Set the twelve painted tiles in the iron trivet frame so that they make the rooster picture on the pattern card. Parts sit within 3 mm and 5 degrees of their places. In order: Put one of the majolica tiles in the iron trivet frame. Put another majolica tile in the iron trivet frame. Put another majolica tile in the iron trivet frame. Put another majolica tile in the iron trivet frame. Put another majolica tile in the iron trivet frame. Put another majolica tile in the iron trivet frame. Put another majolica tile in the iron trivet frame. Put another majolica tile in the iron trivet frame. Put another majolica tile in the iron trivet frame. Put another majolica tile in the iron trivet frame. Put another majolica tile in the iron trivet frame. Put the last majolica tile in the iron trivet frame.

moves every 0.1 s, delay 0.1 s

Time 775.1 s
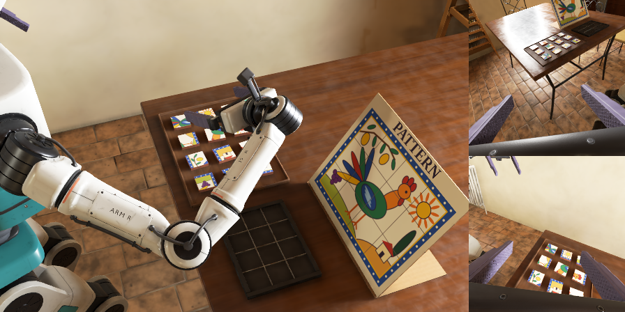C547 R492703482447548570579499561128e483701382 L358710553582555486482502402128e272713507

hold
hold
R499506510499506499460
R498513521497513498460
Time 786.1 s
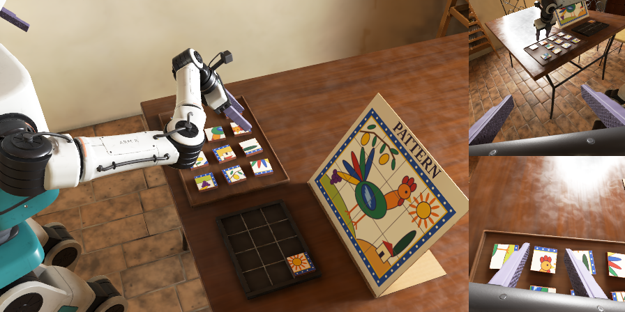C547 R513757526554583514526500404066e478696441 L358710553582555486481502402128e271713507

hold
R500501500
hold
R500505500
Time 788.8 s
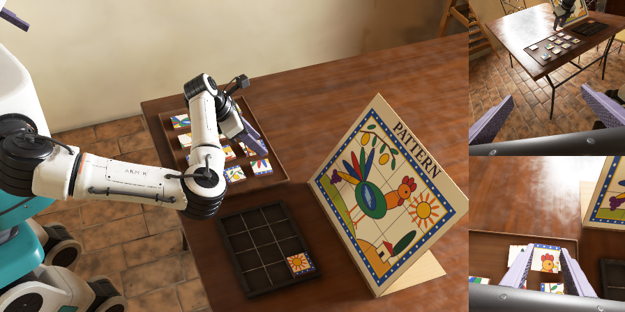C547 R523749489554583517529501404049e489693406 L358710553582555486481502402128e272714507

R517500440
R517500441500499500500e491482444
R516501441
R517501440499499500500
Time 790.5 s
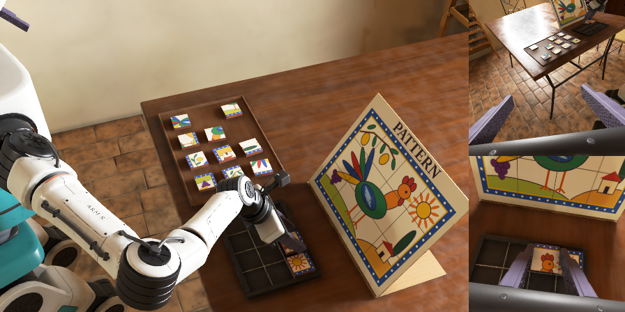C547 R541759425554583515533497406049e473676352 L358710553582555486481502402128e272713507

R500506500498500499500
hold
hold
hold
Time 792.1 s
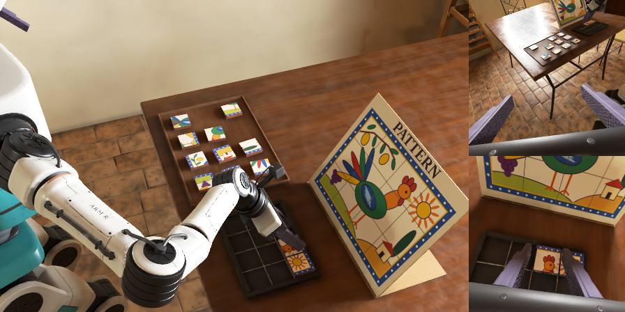C547 R540756427555583514537491408058e474677354 L358710553582555486481502402128e272713507

R465487542501473501500
R462492546501470502500
R460497548501469502500
R459498548501469502500
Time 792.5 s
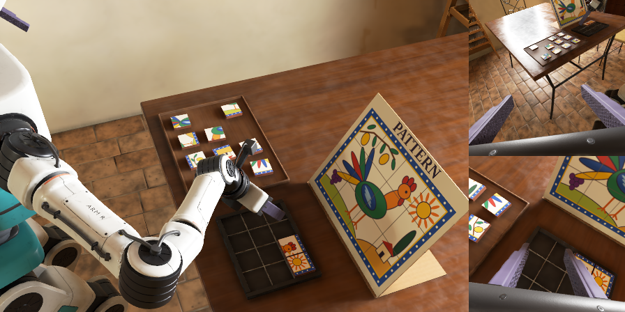C547 R524751446543583535572493431066e473675352 L358710553582555486481502402128e272713507

R459499547500469502500e511507514
R459499547500469502500e514508520
R459500547500469502500
R459501546500468503500
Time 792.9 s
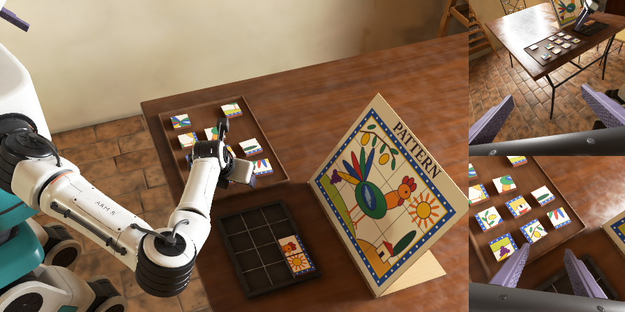C547 R506751467519584551596495471066e478679359 L358710553582555486481502402128e272713507

R459502546500468502500
R460503546500469502500
R461507542499471502500
R465510537499474501500
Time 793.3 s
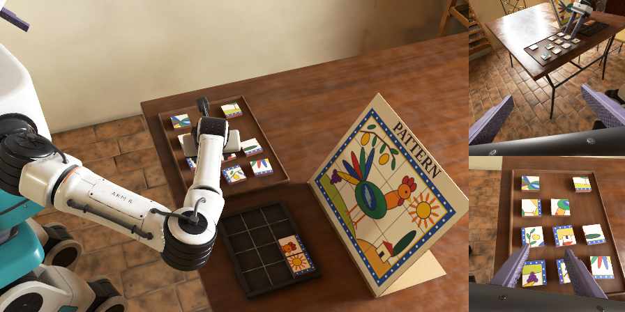C547 R488752487491585553598499518066e486686375 L358710553582555486481502402128e272713507

R477514524499482500500
R489516512500491500500
R497511504
hold
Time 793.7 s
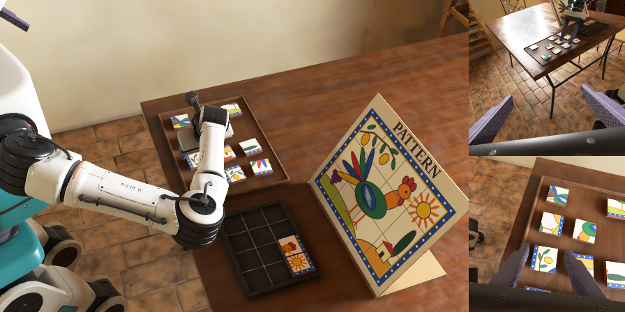C547 R479758496479585548591500540066e488692389 L358710553582555486481502402128e272713507

hold
hold
hold
R500503499500502500500
R499507498500503500500
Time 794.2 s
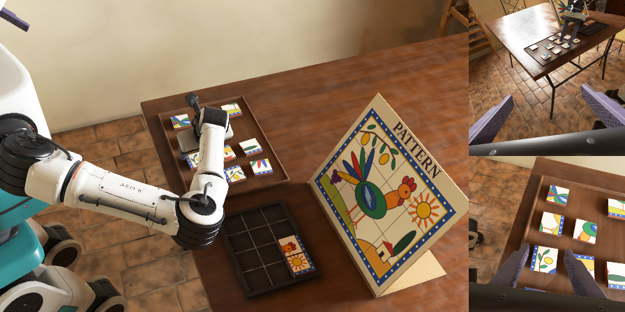C547 R479758497479585549592500540066e488692389 L358710553582555486481502402128e272713507

R499507498
R500506500
R500506500e501498503
R500506500e501498501
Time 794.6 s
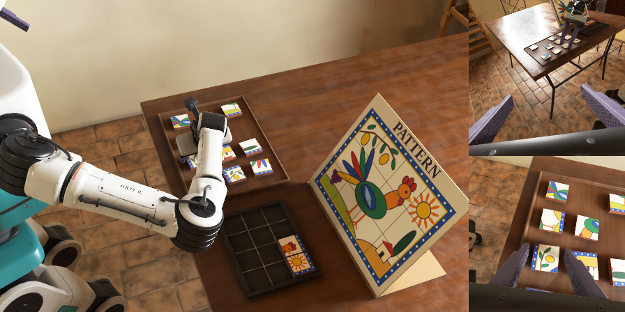C547 R479762496480585549593500538066e488693389 L358710553582555486481502402128e272713507

hold
hold
R500500500500500500474
hold
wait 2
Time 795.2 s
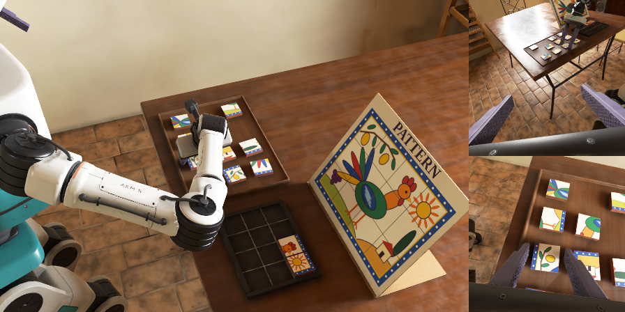C547 R479763496480585549593500538066e488693389 L358710553582555486481502402128e271714507

hold
hold
hold
hold
R501489499500502500500
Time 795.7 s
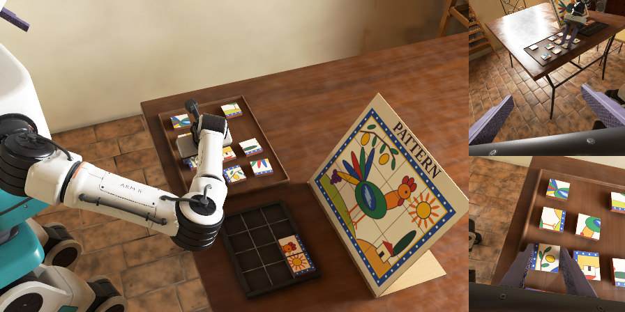C547 R479763496480585549593500538049e488693389 L358710553582555486481502402128e272714507

R503479497500505500500
R511477490500516500500
R520480483500528500500
R524485479500534500500
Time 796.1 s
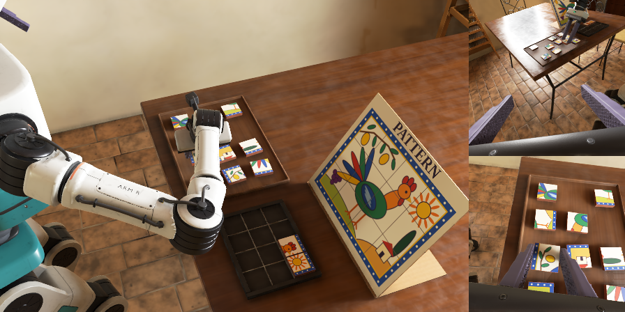C547 R483755493490585552598500520049e488689385 L358710553582555486481502402128e271714507

R525491478500537500500
R525495477500538501500
R525496476500538501500
R525498475500537500500
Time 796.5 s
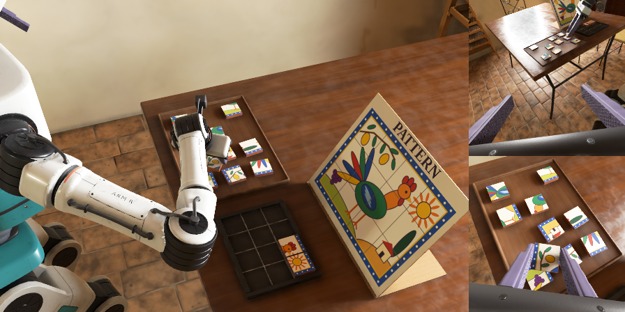C547 R494751483518585549594500465049e486687375 L358710553582555486481502402128e272714507

R525498475500537500500
R524499475500538500500
R524499475500538500500e503505512
R524500475500538500500e504505515
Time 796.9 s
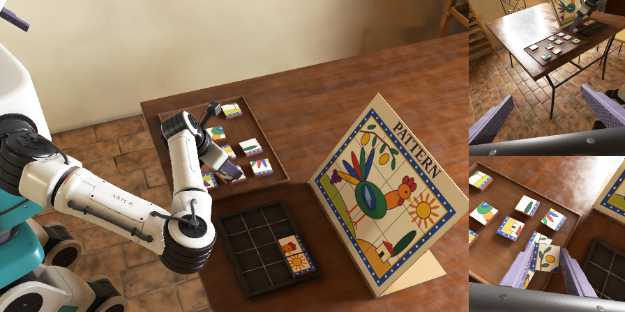C547 R504750472542585532560500420049e485688375 L358710553582555486481502402128e272714507

R524500474500538500500e504507517
R522500474500538500500e504508519
R522500474500537500500e504506520
R522500474499537500500
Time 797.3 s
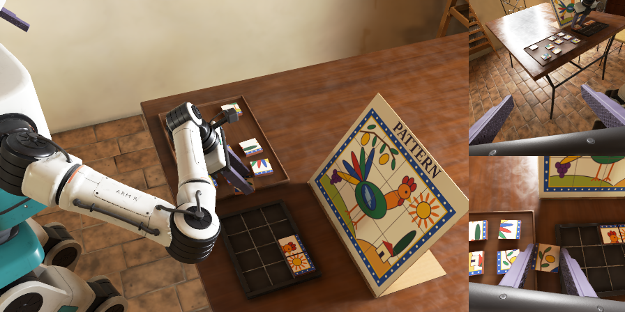C547 R515750460553585504507501400049e487691382 L358710553582555486481502402128e272713507

R521501474499537500500
R520501474500537500500
R520502474500537500500e504496517
R520503474500537500500e506488517
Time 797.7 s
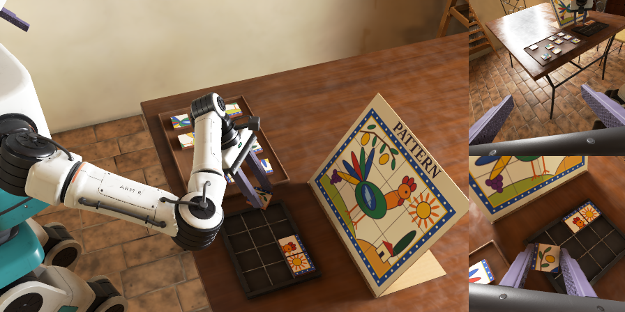C547 R524751448546585475451500413049e488693390 L358710553582555486481502402128e271713507

R520503475500537499500e505490517
R519505476500535499500e503495516
R517508478500532500500e502495515
R512513485500523500500e501499514
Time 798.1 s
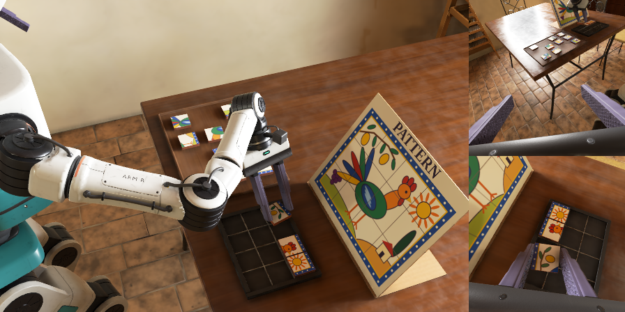C547 R533753437525585454413499451049e490690397 L358710553582555486481502402128e272713507

R507517492500512499500
R503512497500504499500
hold
hold
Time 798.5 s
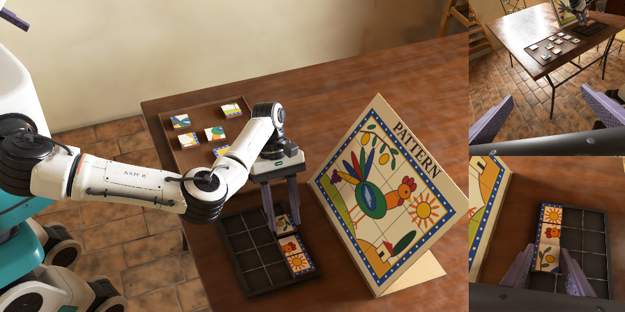C547 R535758434517585450405500467049e490690402 L358710553582555486481502402128e272713507

R500506500
R500512500
R500511500
R500506500
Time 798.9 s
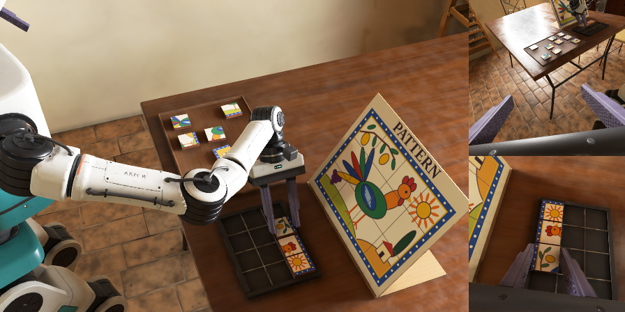C547 R535761434517585450406500467049e490691402 L358710553582555486481502402128e272713507

hold
hold
R500501500500500500510
R500501500500500500509
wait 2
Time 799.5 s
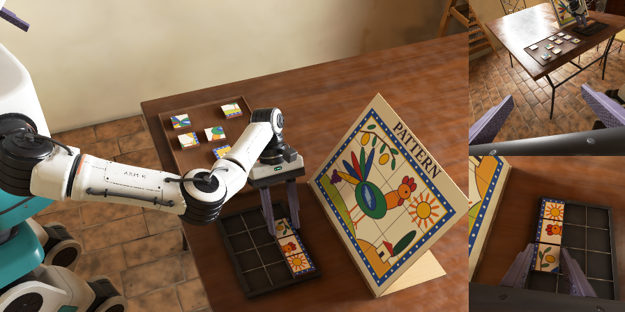C547 R535762434517585450406500467049e489692402 L358710553582555486481502402128e272713507

hold
hold
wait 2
R499490501500499500508
R497481504500496500500
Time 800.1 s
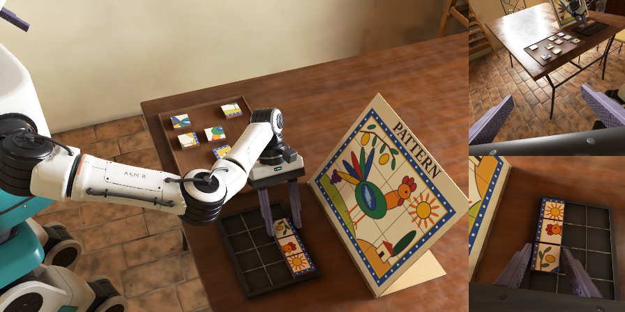C547 R535762434517585450406500467058e489692402 L358710553582555486481502402128e272713507

R492480515500486500500
R486483526500475500500
R483489531500468500500
R482494533499466500500
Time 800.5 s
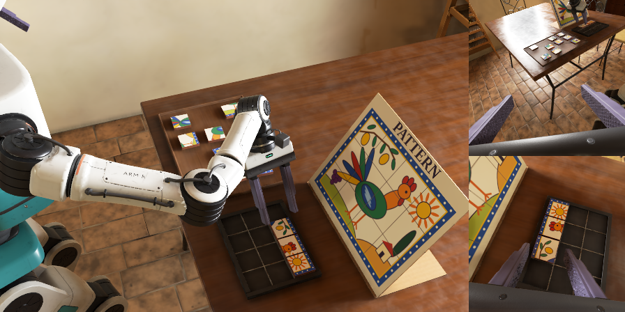C547 R532755441528585455415500448066e490689400 L358710553582555486481502402128e272713507

R480497535499466500500
R480498536500465500500
R480499536500465500500
R479501536500466500500
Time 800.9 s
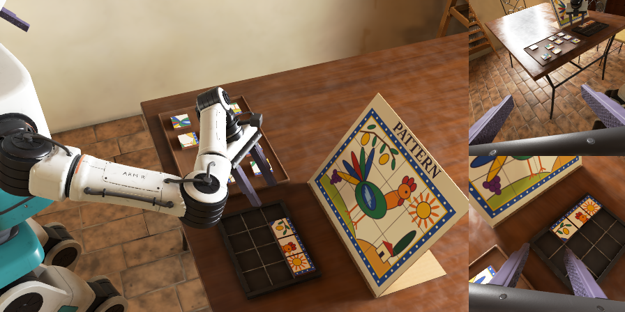C547 R523753456547584475454500411066e490689398 L358710553582555486481502402128e272713507

R479502536500466500500
R479502535500466500500e501495495
R479504534500467500500
R481507531500470500500
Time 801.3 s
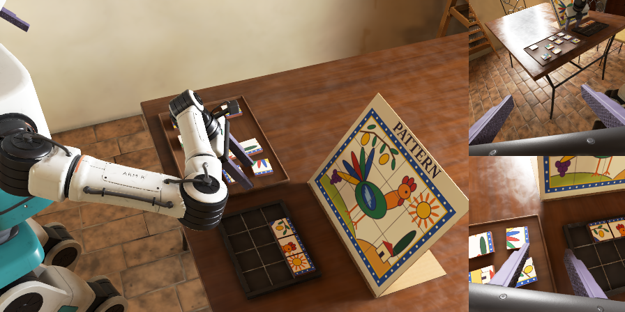C547 R514753472554584502505500400066e490688397 L358710553582555486481502402128e272713507

R486511521501479501500
R493513512501489501500
R497510505
R499504501500499500500
